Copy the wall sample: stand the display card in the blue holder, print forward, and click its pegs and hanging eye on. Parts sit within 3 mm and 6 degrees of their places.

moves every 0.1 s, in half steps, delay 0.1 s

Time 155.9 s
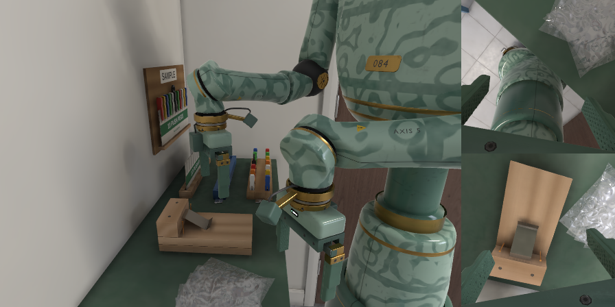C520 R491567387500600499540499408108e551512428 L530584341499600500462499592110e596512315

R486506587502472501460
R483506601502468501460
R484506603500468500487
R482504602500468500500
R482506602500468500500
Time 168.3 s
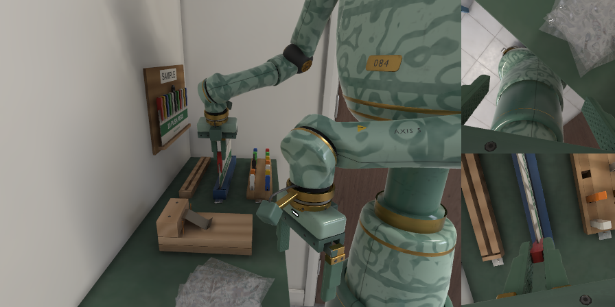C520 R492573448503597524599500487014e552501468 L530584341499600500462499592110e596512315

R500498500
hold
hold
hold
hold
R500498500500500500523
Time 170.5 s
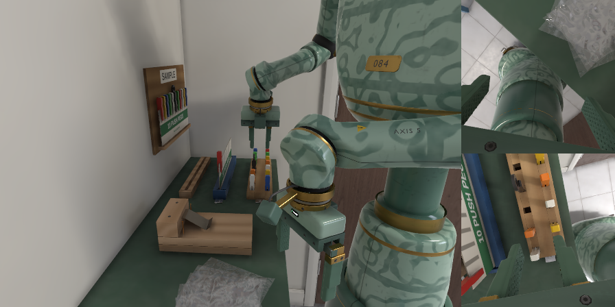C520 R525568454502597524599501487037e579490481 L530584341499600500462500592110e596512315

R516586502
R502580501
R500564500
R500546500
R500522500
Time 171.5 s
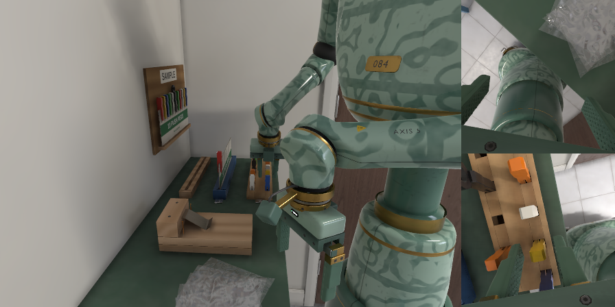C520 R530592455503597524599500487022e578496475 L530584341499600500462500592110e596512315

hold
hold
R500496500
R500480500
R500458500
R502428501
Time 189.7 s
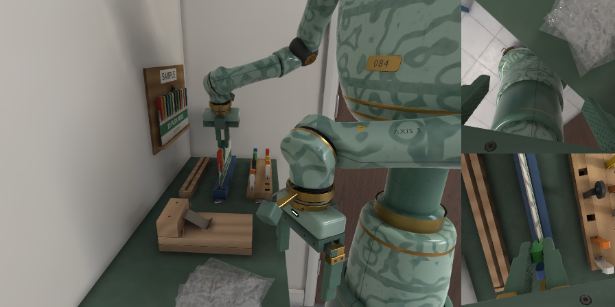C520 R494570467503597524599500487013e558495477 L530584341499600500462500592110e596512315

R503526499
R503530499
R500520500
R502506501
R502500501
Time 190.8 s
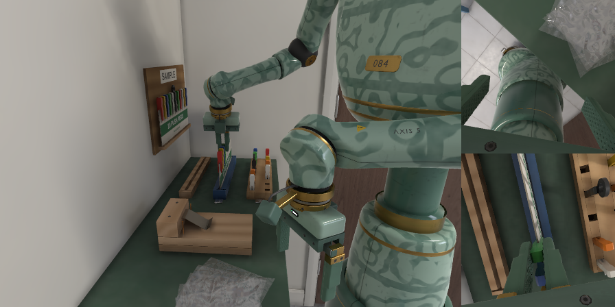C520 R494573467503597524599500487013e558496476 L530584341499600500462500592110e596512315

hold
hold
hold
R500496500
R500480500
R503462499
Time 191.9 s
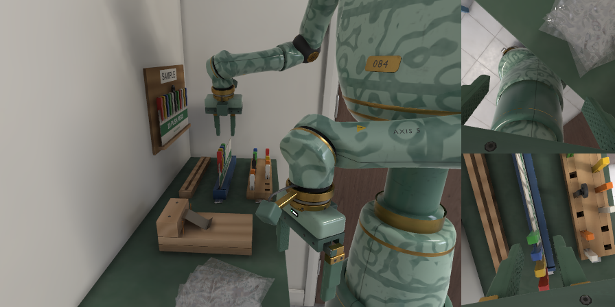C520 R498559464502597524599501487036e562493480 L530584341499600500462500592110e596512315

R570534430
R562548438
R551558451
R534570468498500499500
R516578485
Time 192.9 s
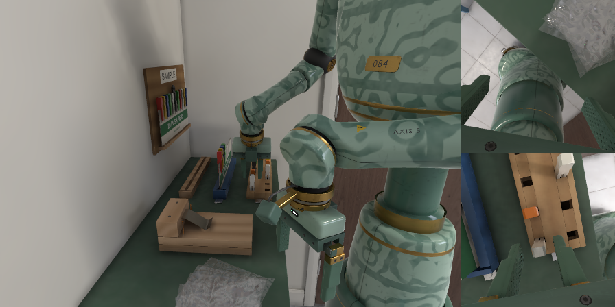C520 R517591445504597524599499487036e568503467 L530584341499600500462500592110e596512315

hold
hold
hold
hold
R500500500500500500464
hold
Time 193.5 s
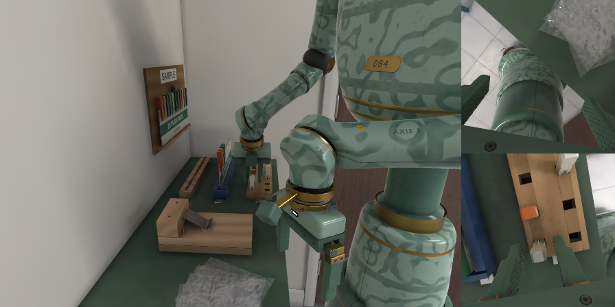C520 R517592445503597524599500487036e568503467 L530584341499600500462500592110e596512315

hold
hold
R501488498
R501468498
R502442501e520490514
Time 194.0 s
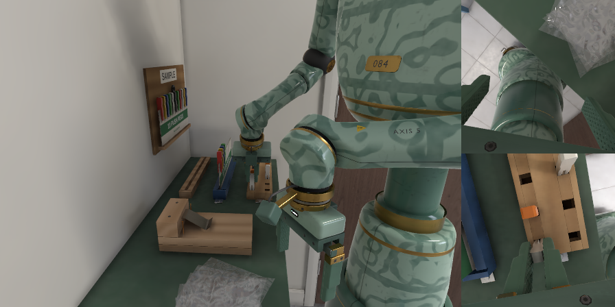C520 R517589445503597524599500487013e569502468 L530584341499600500462500592110e596512315

R502414501
R499398508
R495396519
R484408541
R475432570
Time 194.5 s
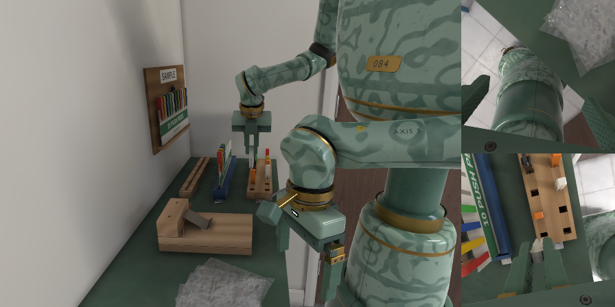C520 R516567448502597523599501487013e573498474 L530584341499600500462500592110e596512315

R466458588e490462543
R459478596e486466537
R448494585e473478526
R434508565
R433518541
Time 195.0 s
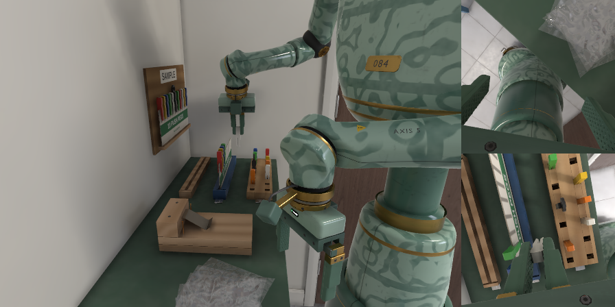C520 R505559470504597523599499487013e570489484 L530584341499600500462500592110e596512315

R443520519
R463514507
hold
R498500499
hold
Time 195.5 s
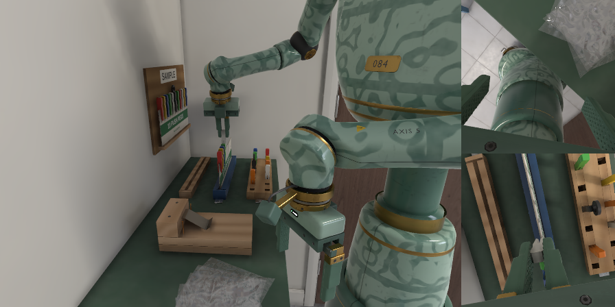C520 R495563474503597523599500487013e560491483 L530584341499600500462500592110e596512315

hold
hold
hold
R501500498
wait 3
R503506499
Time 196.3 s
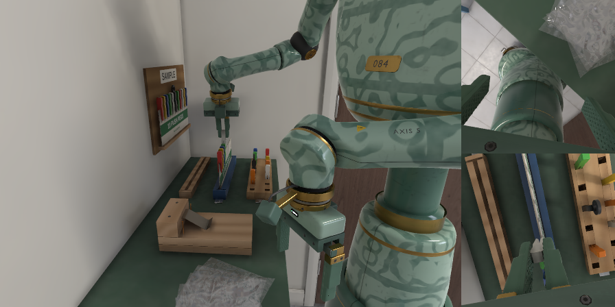C520 R495563474503597523599500487013e560491482 L530584341499600500462500592110e596512315

R504514500
R504522501
R502526501
R500526500
R500522500
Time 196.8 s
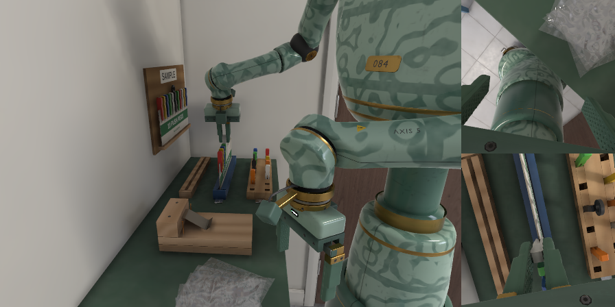C520 R495569474503597523599500487013e559493481 L530584341499600500462500592110e596512315

hold
hold
hold
R500516500
R502528501
R504530500500500500500
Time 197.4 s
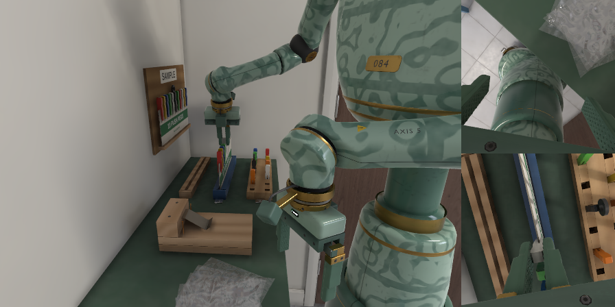C520 R495570474503597524599500487013e559493480 L530584341499600500462499592110e596512315

R502520501
R500506500
R502498501
hold
R500498500
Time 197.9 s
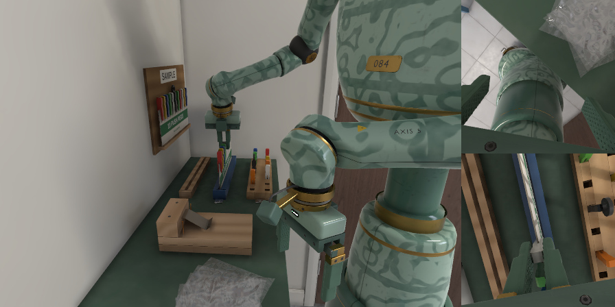C520 R495573474503597524599500487013e559494479 L530584341499600500462500592110e596512315

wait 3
R500498500
hold
hold
R500498500500500500523
hold
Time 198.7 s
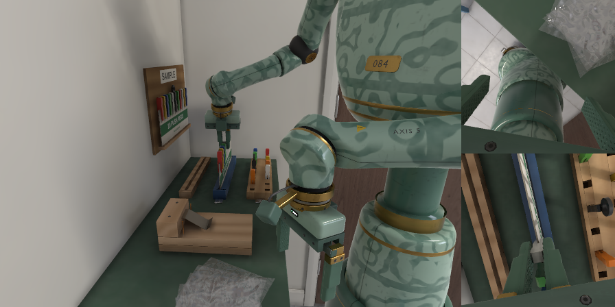C520 R495573474503597524599500487018e559494479 L530584341499600500462500592110e596512315

hold
hold
R500488500
R502468501
R507444505e514484518
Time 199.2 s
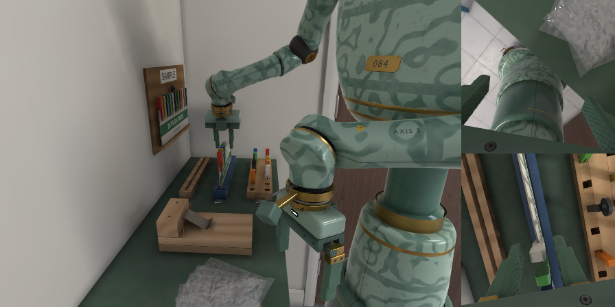C520 R495571474503597524599500487036e559493480 L530584341499600500462500592110e596512315

R515422512e523472530
R535436531e538464536
R561478553e559464531
R575516567e572472519
R581528574e575474512
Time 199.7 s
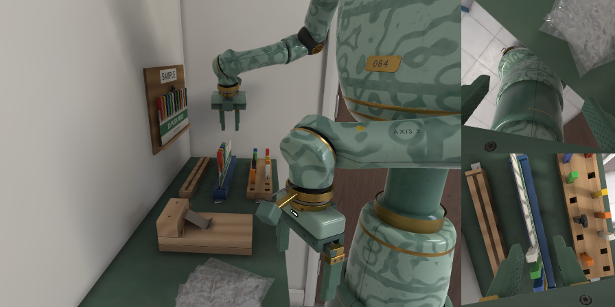C520 R502559480503597524599501487036e568486487 L530584341499600500462500592110e596512315

R578534571e564478505
R573544567e554484499
R557558552e533500491
R535572533e509520482
R518580515
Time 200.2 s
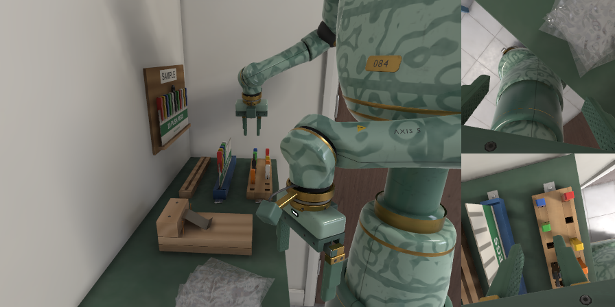C520 R523572499503597524599500487036e583483487 L530584341499600500462500592110e596512315

R507586505
R500574500
R499558497
R499534497
hold
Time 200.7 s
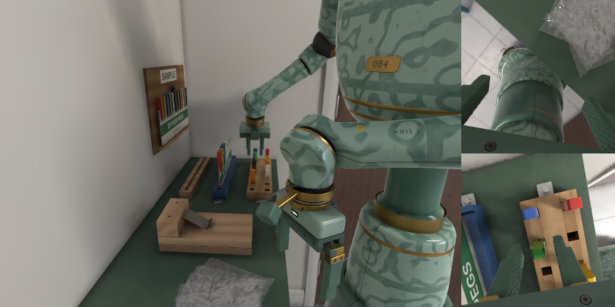C520 R524590500503597523599500487036e578491481 L530584341499600500462500592110e596512315

hold
hold
hold
R500500500500500500464
hold
hold
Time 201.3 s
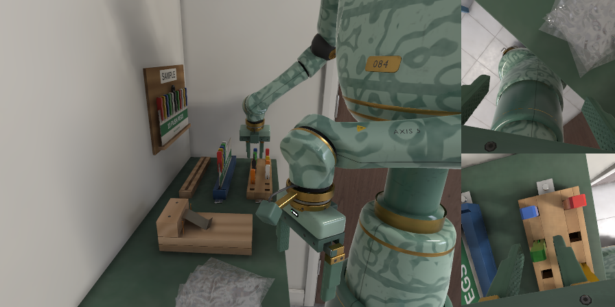C520 R524592500503597524599500487028e577492481 L530584341499600500462500592110e596512315

hold
R500490500
R500474500
R501450498
R501424498e531464525
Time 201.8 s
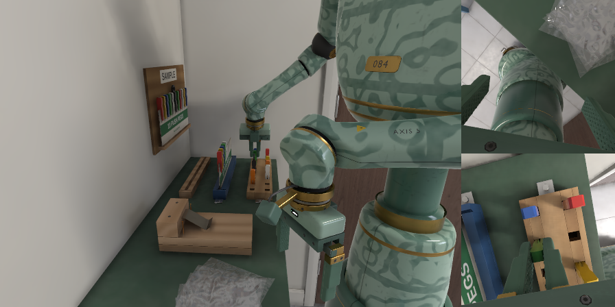C520 R524590500503597524599500487013e578490482 L530584341499600500462500592110e596512315

R501406498e532456527
R499402497e527452530
R487410489
R466422472
R444442457
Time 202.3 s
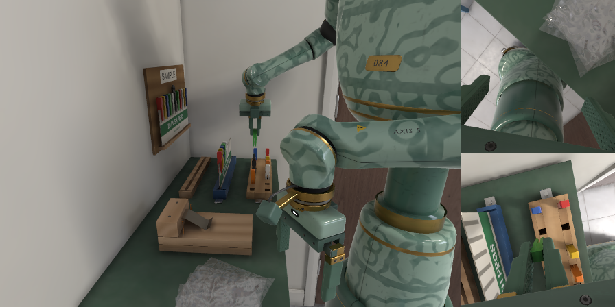C520 R523567499502597524599501487013e585479489 L530584341499600500462500592110e596512315

R429470451
R420494458
R419510476
R431516491e437528485
R447516499
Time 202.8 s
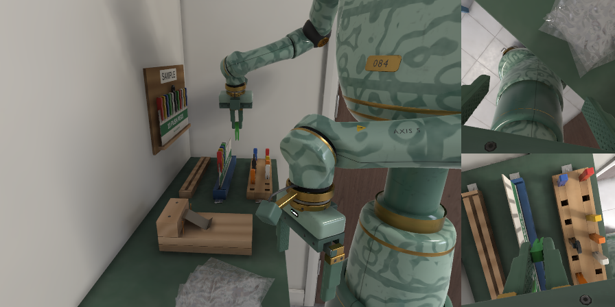C520 R502561489504597524599500487013e566484489 L530584341499600500462500592110e596512315

R469510503
R487504501
hold
hold
hold
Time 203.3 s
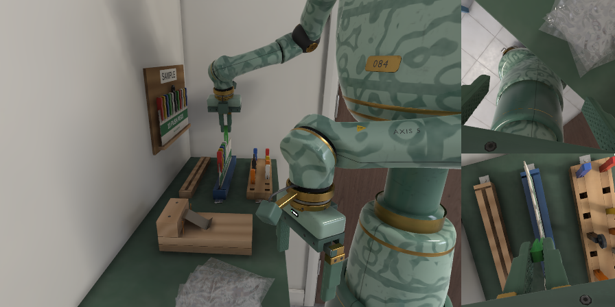C520 R497563489503597524599500487013e562485488 L530584341499600500462500592110e596512315

hold
R502508501
R504516500
R503524499
R500526500
R500526500
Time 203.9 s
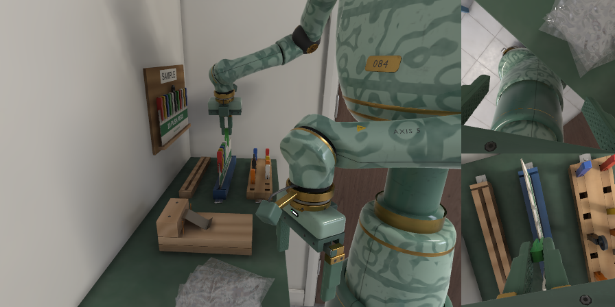C520 R497566489503597524599500487013e562486487 L530584341499600500462500592110e596512315

R500522500
R503516499
hold
hold
hold
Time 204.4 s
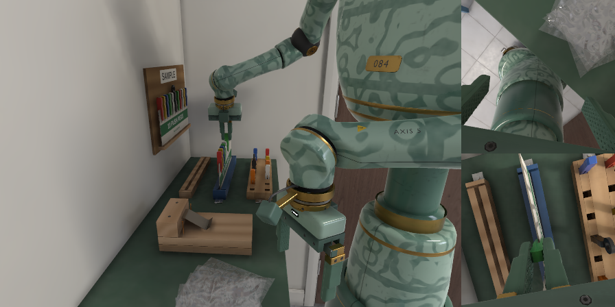C520 R497570489503597524599500487013e561488485 L530584341499600500462500592110e596512315

R502516501
R502528501
R504530501
R502522501
R502506501
R504500500
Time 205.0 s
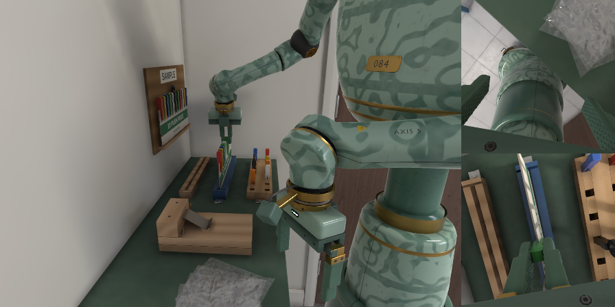C520 R497573489503597524599500487013e560489484 L530584341499600500462499592110e596512315

R502498501
hold
hold
hold
R500498500500500500523
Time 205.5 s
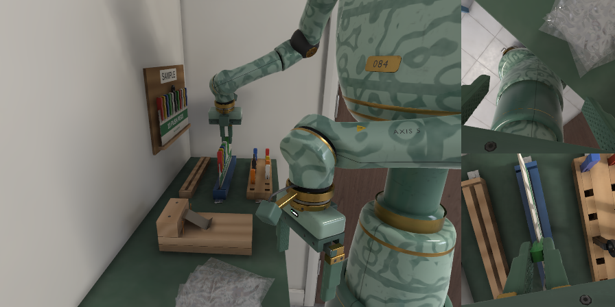C520 R497573489503597523599500487013e561489484 L530584341499600500462500592110e596512315

hold
hold
hold
R500490500
R500472500
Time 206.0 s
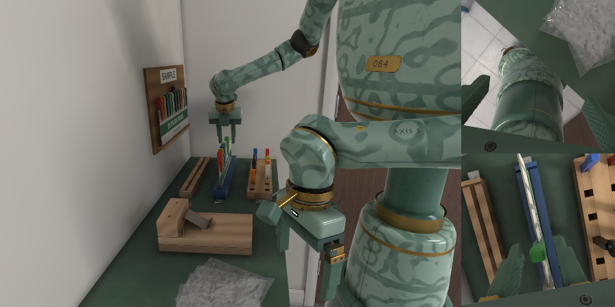C520 R497572489503597523599500487036e561489485 L530584341499600500462500592110e596512315

R506446502
R513422505e523466528
R532432517e541464528
R565470531e563470520
R586504544e578478509
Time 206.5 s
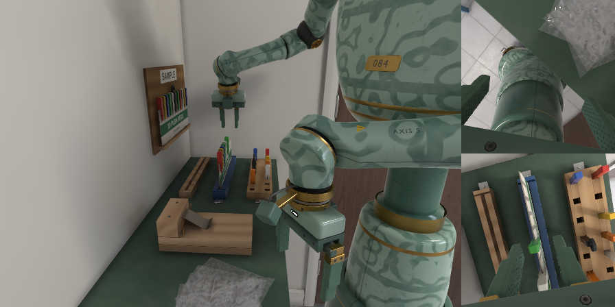C520 R504558493503597524599501487036e570481491 L530584341499600500462500592110e596512315

R595520549
R595526547
R594526547
R586532544
R579544541
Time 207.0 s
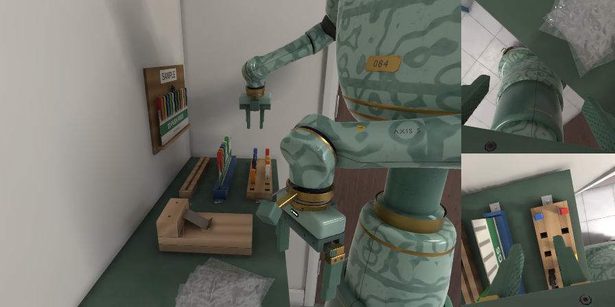C520 R529565505503597524599500487036e590476490 L530584341499600500462500592110e596512315

R558558529e526516478
R535572515e503534475
R514578508e484544475
R504580501
R500570500
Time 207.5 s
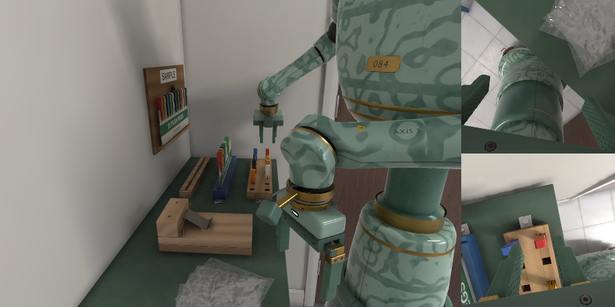C520 R537584510503597523599500487036e589484484 L530584341499600500462500592110e596512315

R501552498
R501532498
hold
hold
hold
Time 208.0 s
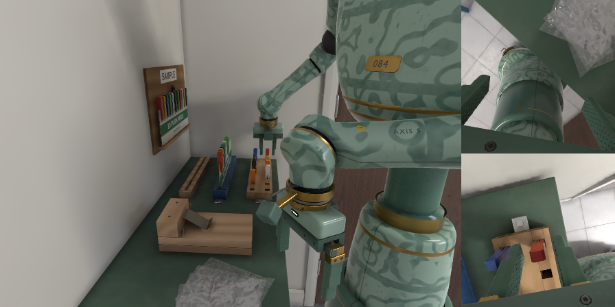C520 R537592509503597524599500487036e585488481 L530584341499600500462500592110e596512315

R500500500500500500464
hold
hold
hold
R500486500
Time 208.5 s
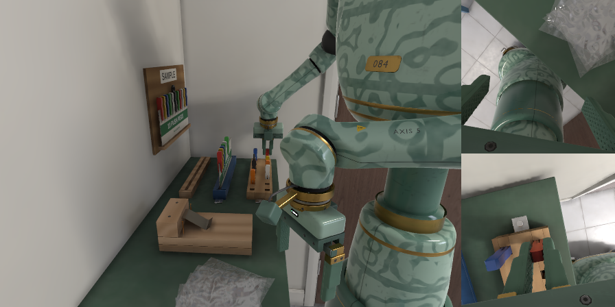C520 R537592509503597524599500487013e585488481 L530584341499600500462500592110e596512315

R500466500
R500438500
R501410498e538450525
R492394493e536448524
R477392487e532472506
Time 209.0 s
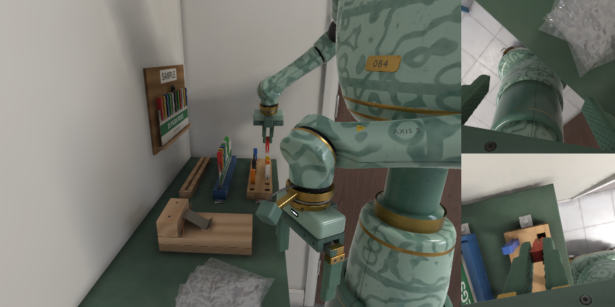C520 R537574509503597524599501487013e593478486 L530584341499600500462500592110e596512315

R452410475e511510487
R428436459e474530490
R410462450e441532503
R402482449e421532506
R401498458e411532502
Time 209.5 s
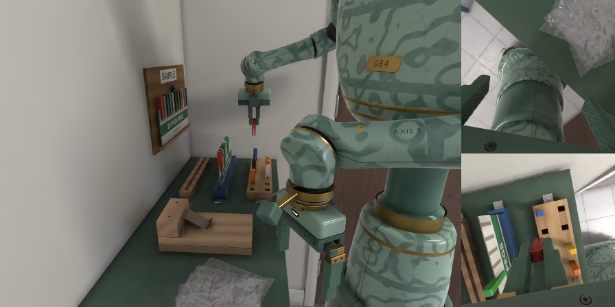C520 R518559499503597524599500487013e585484486 L530584341499600500462500592110e596512315

R406510472e410530495
R419516488
R436518499
R459514501
R482506502
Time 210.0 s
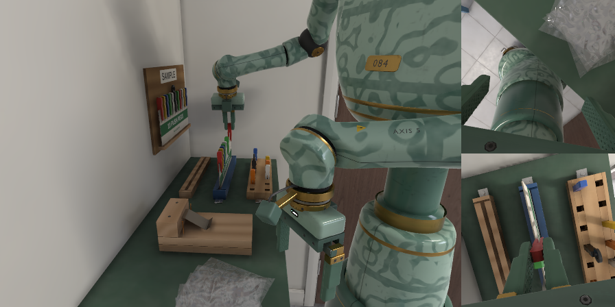C520 R499563495504597523599499487013e567489485 L530584341499600500462500592110e596512315

hold
hold
hold
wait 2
R501500498
hold
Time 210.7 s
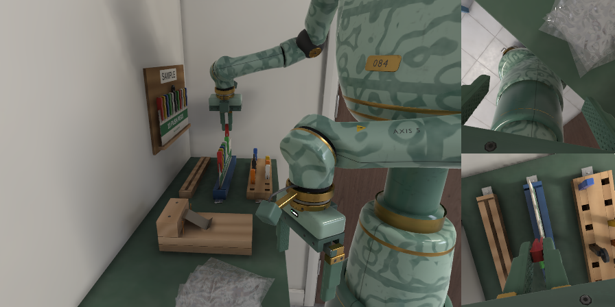C520 R498563495503597523599500487013e565489484 L530584341499600500462500592110e596512315

hold
R502500501
hold
R500502500
R503508499
R504514500
R503522499
R500526500
